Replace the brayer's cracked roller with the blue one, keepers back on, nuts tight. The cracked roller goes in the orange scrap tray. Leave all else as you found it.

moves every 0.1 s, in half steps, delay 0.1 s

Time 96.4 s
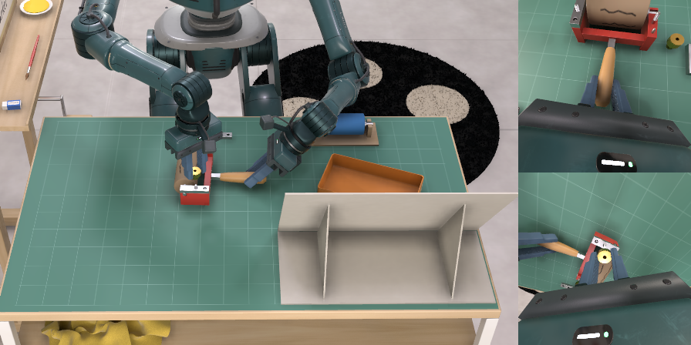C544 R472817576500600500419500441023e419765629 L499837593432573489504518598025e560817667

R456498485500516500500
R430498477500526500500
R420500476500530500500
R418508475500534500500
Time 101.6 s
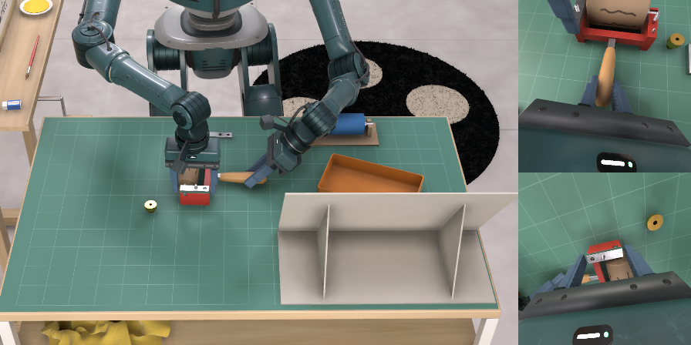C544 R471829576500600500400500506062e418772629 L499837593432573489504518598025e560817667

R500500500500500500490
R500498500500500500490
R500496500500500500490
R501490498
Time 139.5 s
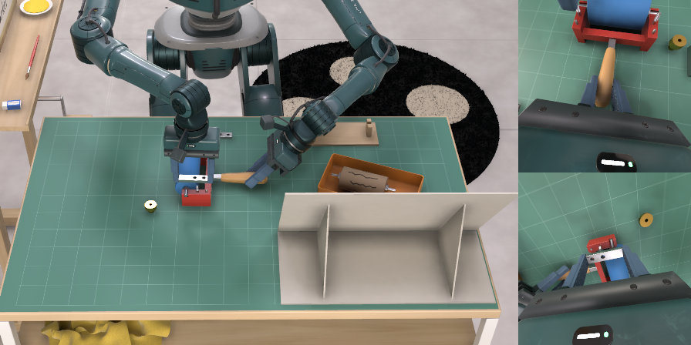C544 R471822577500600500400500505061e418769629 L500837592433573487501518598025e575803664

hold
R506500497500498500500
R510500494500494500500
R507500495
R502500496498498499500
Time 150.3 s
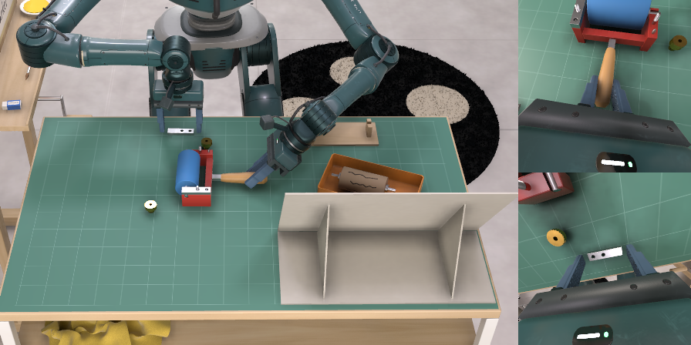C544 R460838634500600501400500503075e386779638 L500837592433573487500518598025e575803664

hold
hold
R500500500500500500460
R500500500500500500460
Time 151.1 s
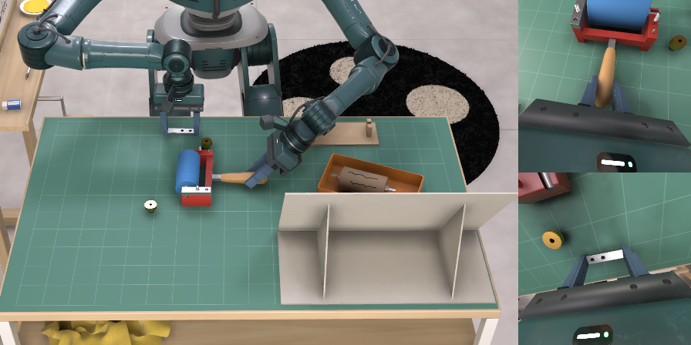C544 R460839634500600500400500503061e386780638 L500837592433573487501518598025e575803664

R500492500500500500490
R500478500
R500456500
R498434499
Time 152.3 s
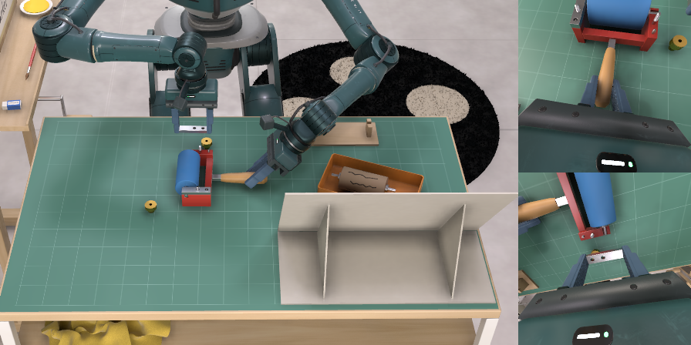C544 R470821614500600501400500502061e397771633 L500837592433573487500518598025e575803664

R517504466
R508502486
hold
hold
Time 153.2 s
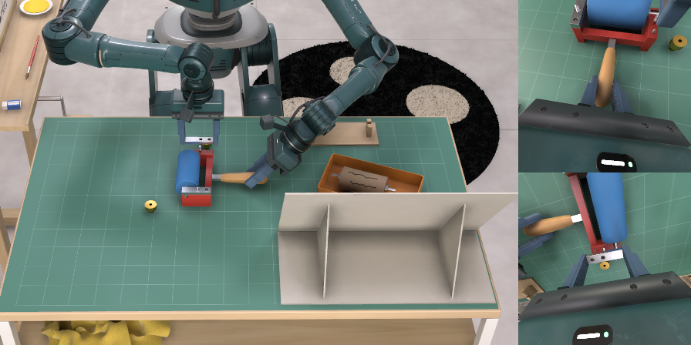C544 R472823608500600500400500501061e402771631 L500837592433573487501518598025e575803664

R498512499
R500514500
R500514500
R500514500
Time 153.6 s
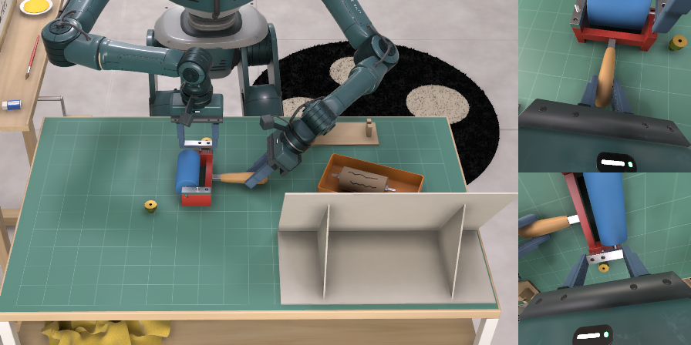C544 R472825608500600500400500501061e402772631 L500837592433573487501518598025e575803664

R500514500
R500514500
R500512500
hold
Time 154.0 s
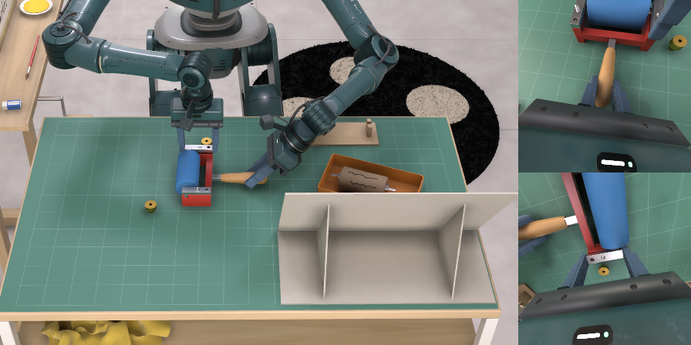C544 R472829608500600500400500501061e402774631 L500837592433573487501518598025e575803664

R500502500
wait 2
R500502500
R500504500
R500504500
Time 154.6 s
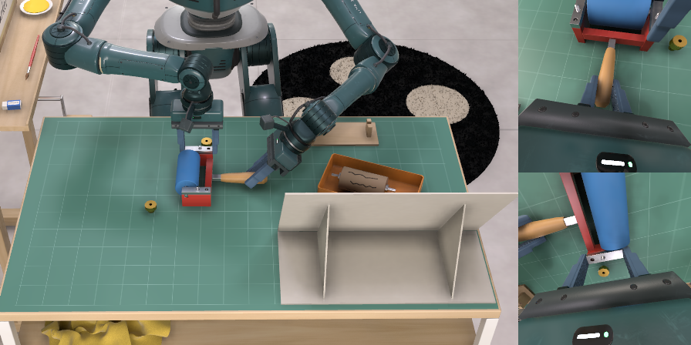C544 R472829608500600500400500501061e402774631 L500837592433573487501518598025e575803664

R500502500500502500511
hold
hold
hold
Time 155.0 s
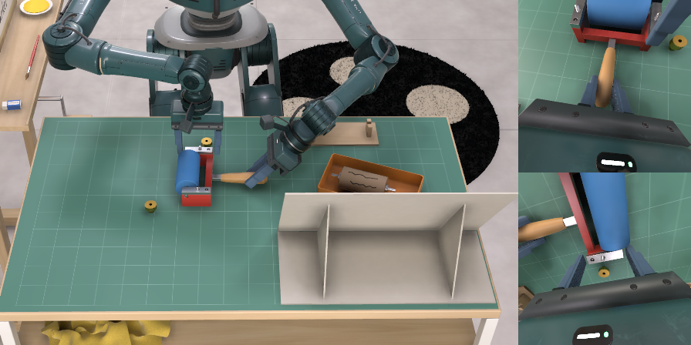C544 R472830608500600500400500502072e402775632 L500837592433573487501518598025e575803664

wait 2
R500480500500496500500
R500460504500492500464
R505450523500486500500
R510454544500484500500
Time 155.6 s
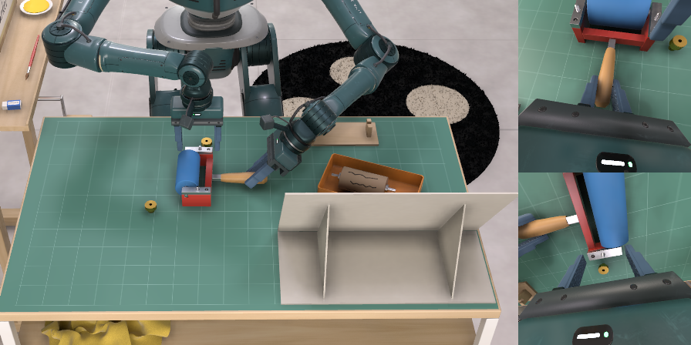C544 R472824608500600500400500498064e402772631 L500837592433573487501518598025e575803664

R514478561499484502500
R514506565500484500500
R510530544500486500500
R503536515500490500500
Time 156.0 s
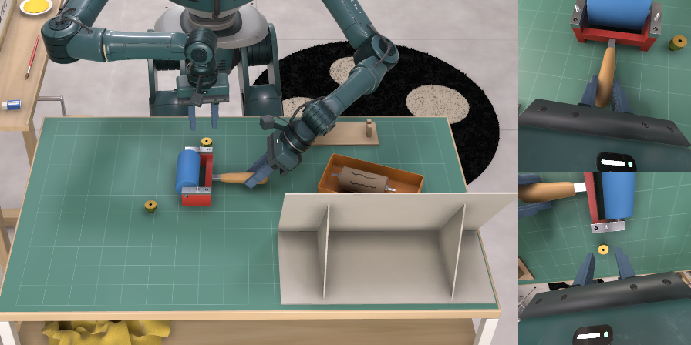C544 R475821621500600500401500486036e402772631 L500837592433573487501518598025e575803664

R501526503
hold
hold
hold
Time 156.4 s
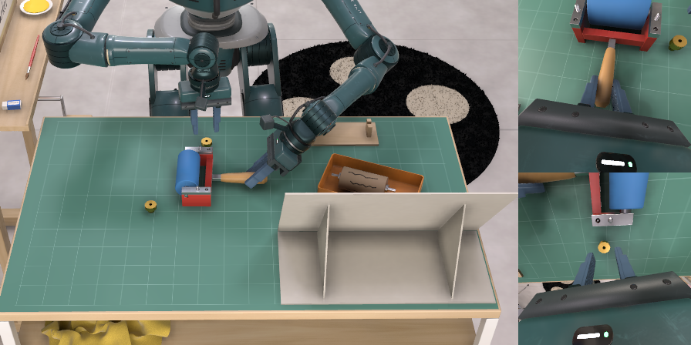C544 R475826622500600500401500483036e402773631 L500837592433573487501518598025e575803664

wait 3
R500516500
R502532501
R502536501
R502530501501500498500
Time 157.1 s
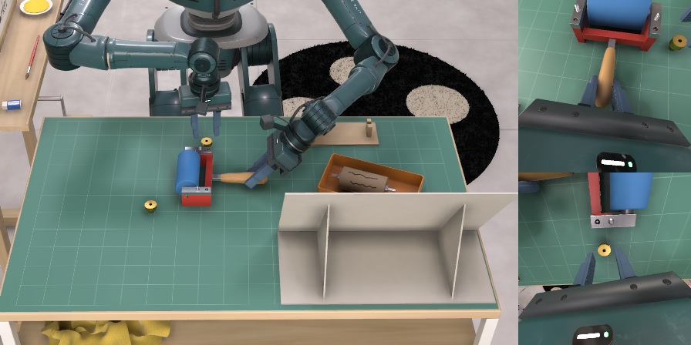C544 R475831622500600500401500483036e402776632 L500837592433573487501518598025e575803664

R502526501
R500522500
R500514500
hold
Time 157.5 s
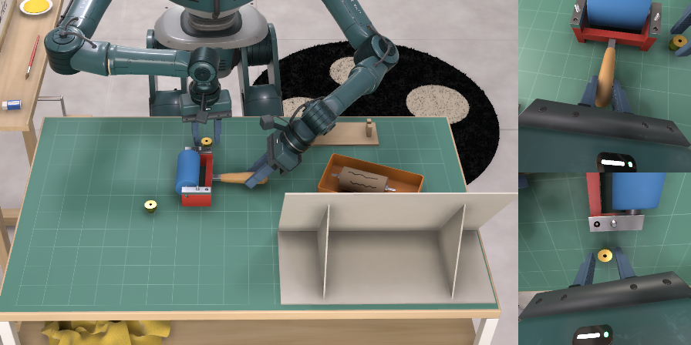C544 R476835622500600500401500483036e402778632 L500837592433573487501518598025e575803664

hold
R500500500
R500500500500500500464
hold
hold
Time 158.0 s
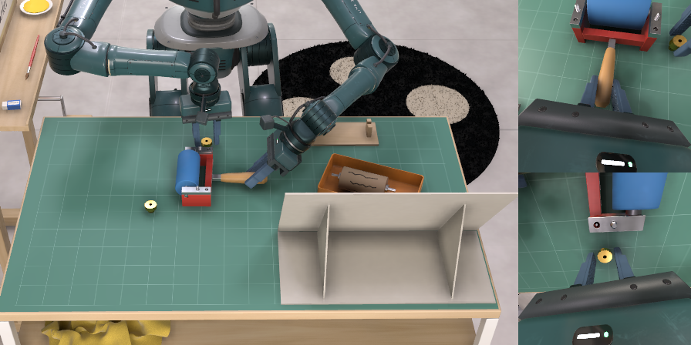C544 R476835622500600500401500483025e402778632 L500837592433573487501518598025e575803664

hold
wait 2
R500496500
R500480500500508500500
R500462500500518500500
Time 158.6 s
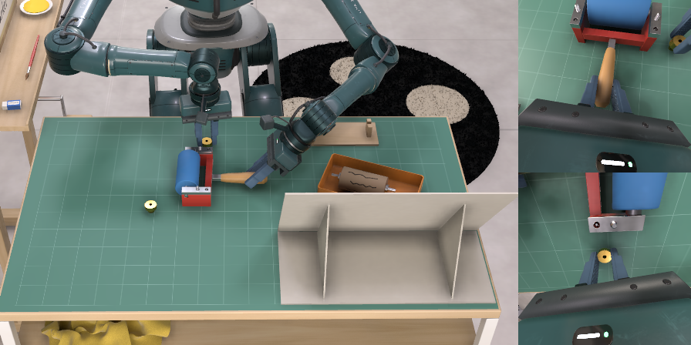C544 R476835622500600500401500484023e402778632 L500837592433573487501518598025e575803664

R500444500500528500500
R500436500500534500500
R498440492500536500500
R496452482502536501500e504468497
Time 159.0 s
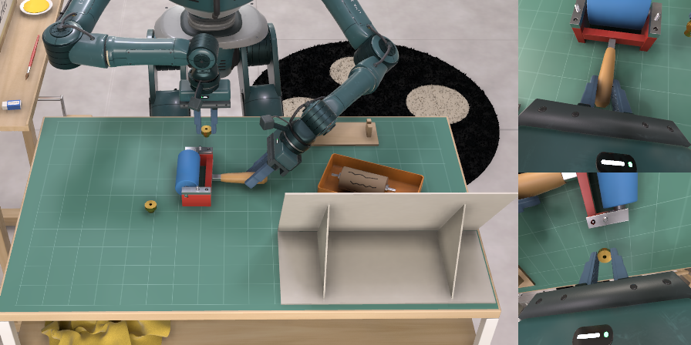C544 R476823621501600500400501505023e402772631 L500837592433573487501518598025e575803664

R493470464502538501500
R491488450500538500500
R492502445500534500500
R491504450498528499500
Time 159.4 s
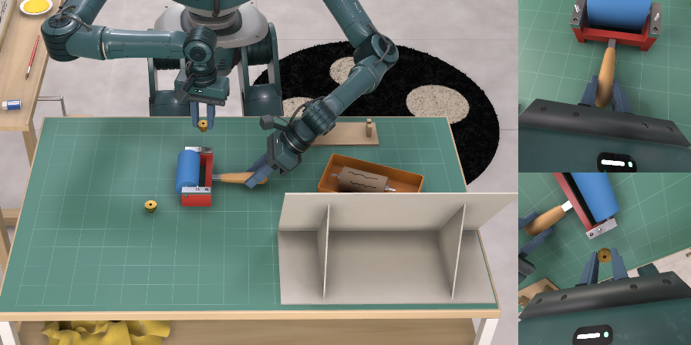C544 R474818613500600501405500532023e402769631 L500837592433573487501518598025e575803665

R494504469498516499500
hold
hold
hold
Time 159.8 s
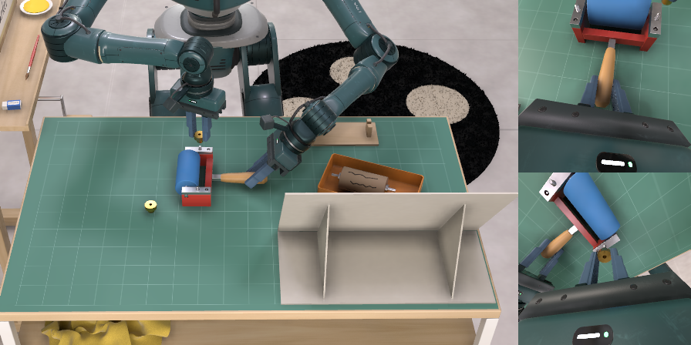C544 R473818608501600500409501542023e402769631 L500837592433573487501518598025e575803665

hold
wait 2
R500506500499500502500
R500510500
R502514501
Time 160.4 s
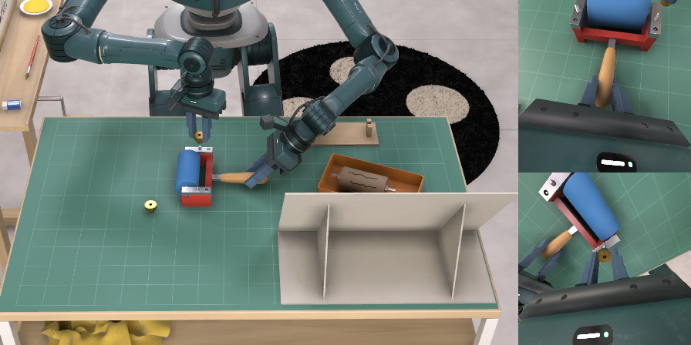C544 R473819608500600500409500542023e403770631 L500837592433573487501518598025e575803665

R500514500
R500514500
R501512498
R500512500
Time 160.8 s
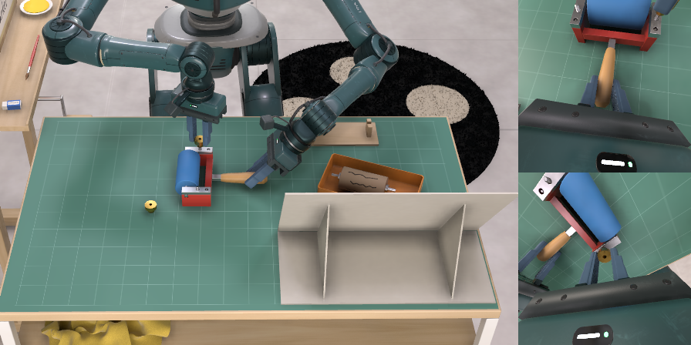C544 R473822608500600500409500542023e403771631 L500837592433573487501518598025e575803665

R500512500
hold
hold
R500504500500544500500
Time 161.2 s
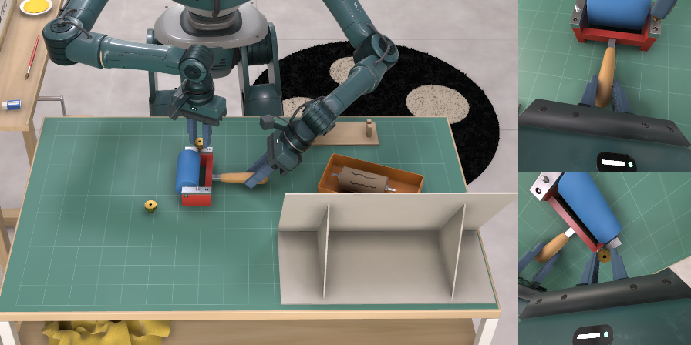C544 R473823608500600500409500542022e403772631 L500837592433573487501518598025e575803665

R500504500500586500500
R500504500500604500500
R500504500500608500500
R500504500498608499500
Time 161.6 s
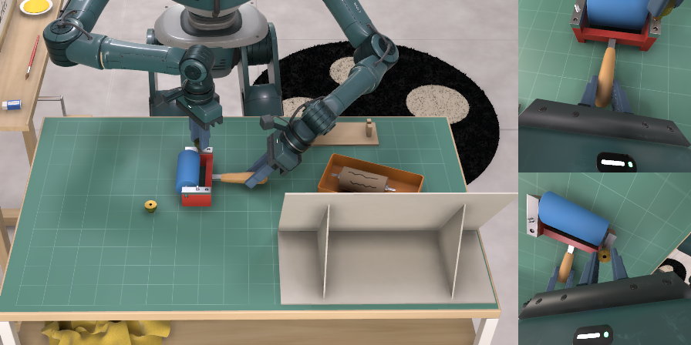C544 R473823608499600500456500590022e403773631 L500837592433573487501518598025e575803665

R499504502498608499500
R499504502499608497500
R499504502499608497500
R501504503500606500500
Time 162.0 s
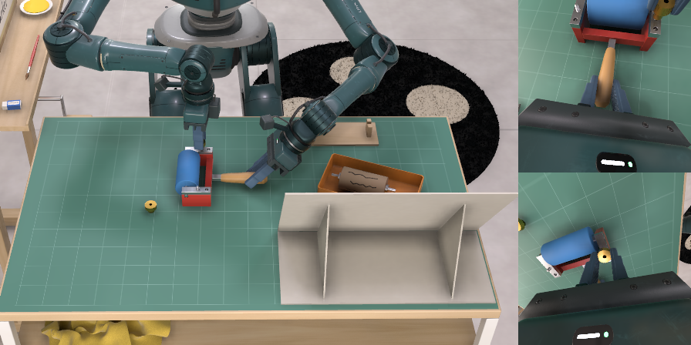C544 R473823608500600500524500597022e403774631 L500837592433573487501518598025e575803665

R501504503500606500500
R501504503500608500500
R501504503500608500500e500504500
R501504503501608498500
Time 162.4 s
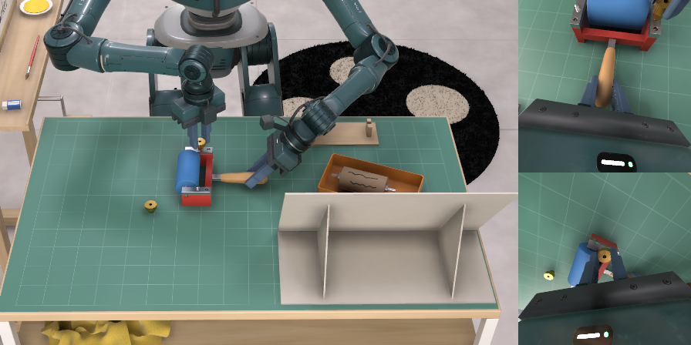C544 R473823608500600500585500552022e403775631 L500837592433573487501518598025e575803665

R501504503501608498500
R503504504500608500500
R503504504500606500500
R503504504499606497500
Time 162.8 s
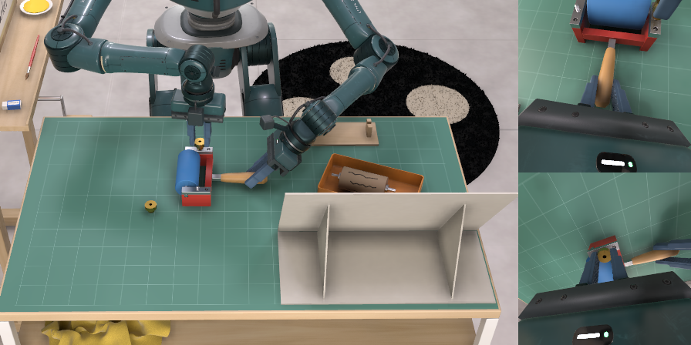C544 R473824608500600500595500467022e403777631 L500837593433573487501518598025e575803664

R504504502499608497500
R504504502501608498500
R504504502501606498500
R504504502499606497500
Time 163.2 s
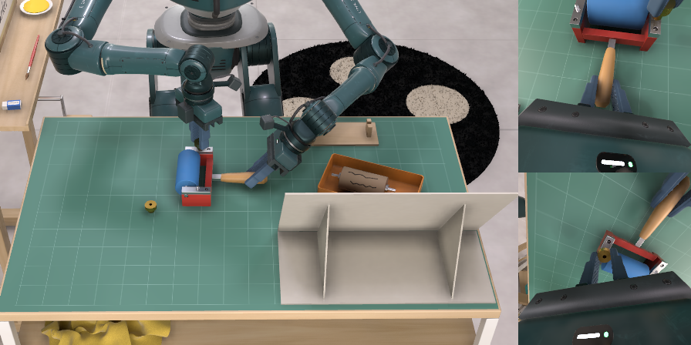C544 R473824608500600500544500410022e403778632 L500837593433573487501518598025e575803664

R504504502499600497500e500504500
R504504502499564497500
R504504502500526500500
hold
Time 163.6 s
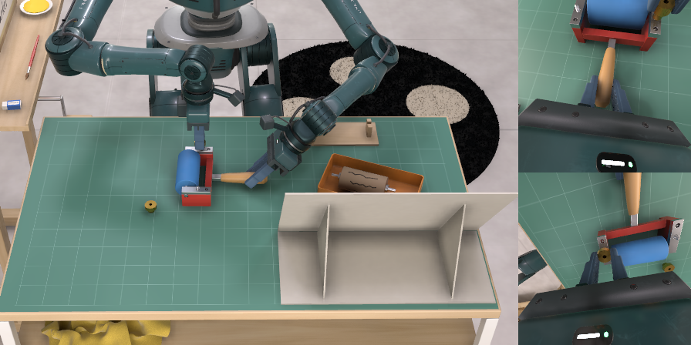C544 R473824608500600500498500400022e403779632 L500837593433573487501518598025e575803664

hold
R504504502501500498511
hold
hold
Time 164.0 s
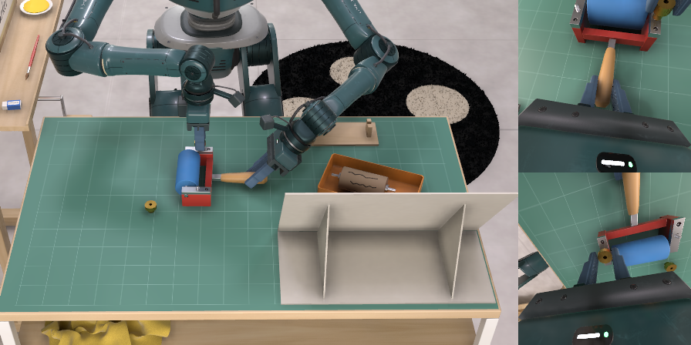C544 R473824608500600500497500400033e404779632 L500837593433573487501518598025e575803664

hold
R500500500498492499500
R498500499500454500500
R498500499499412502500
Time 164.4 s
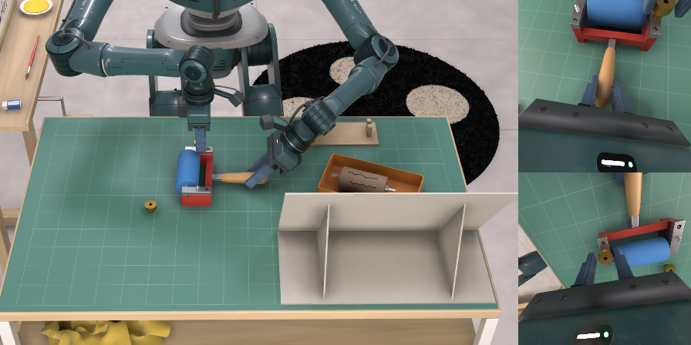C544 R473824608501600500503500400033e403779632 L500837593433573487501518598025e575803664

R501500498499392502500
R500498500500388500500
R500498500502388501500
R500498500502388501500
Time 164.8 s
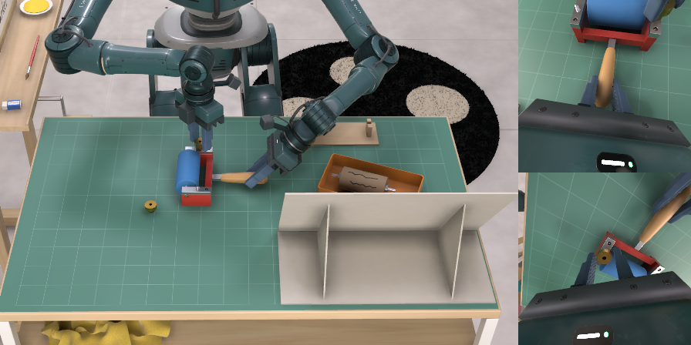C544 R473824608500600500580500440033e403777631 L500837593433573487501518598025e575803664

R500500500500388500500
R500500500500388500500
R500500500500386500500
R500498500500386500500
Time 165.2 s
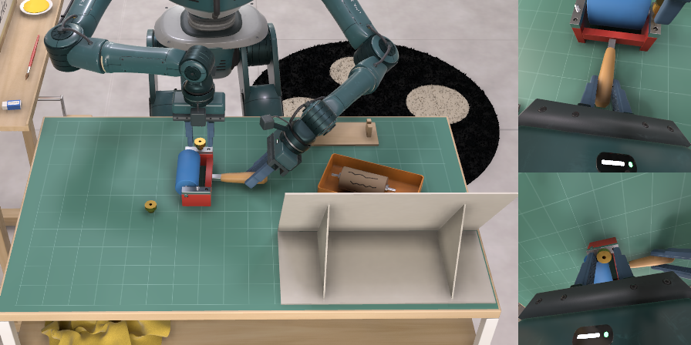C544 R473824608500600500600500508033e403776631 L500837593433573487501518598025e575803664

R500498500500388500500
R500500500500388500500
R500500500500388500500
R498500499501388503500
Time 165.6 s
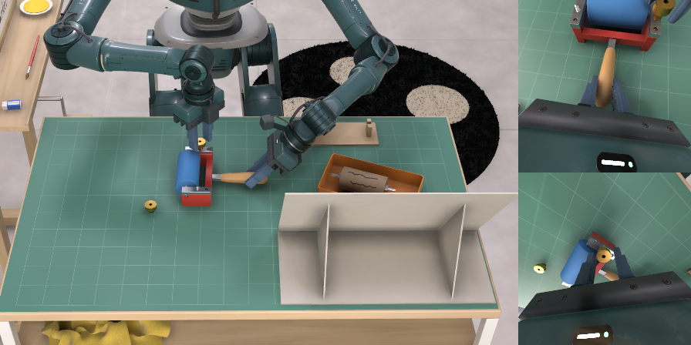C544 R473824608500600500553500585033e403774631 L500837593433573487501518598025e575803664

R500500500501388503500
R500500500500388500500
R500500500500386500500
R500500500500388500500
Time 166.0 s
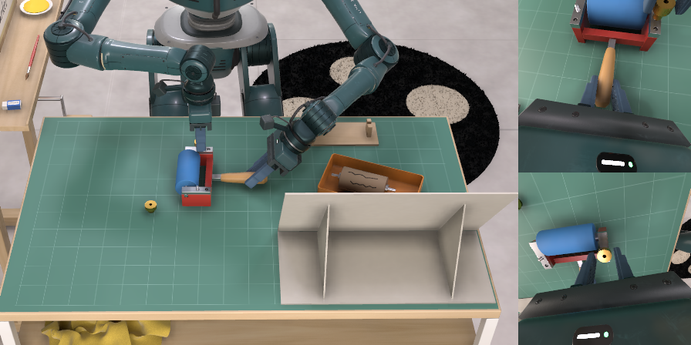C544 R473824608500600500472500596033e403773631 L500837593433573487501518598025e575803664

R502500501502388501500
R500500500502388501500
R500500500502388501500
R498500499500388500500
